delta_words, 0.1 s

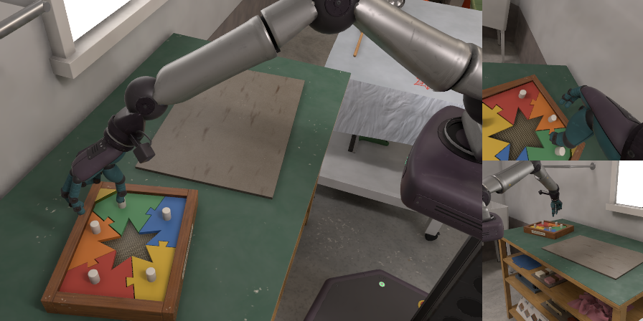R -243 651 550, 0 100 -6, -94 -2 -35, 60, tips 15 10 125, 24 84 126, 6 85 125, -10 40 66, -21 39 59. Base. Camera 1610, 3 69 72, 100 -5 0

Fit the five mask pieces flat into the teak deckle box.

R right 43 up 35 away 5 tipaway 3 close 1t500501500i500500500m500500500r500500500l500500500 B500500500
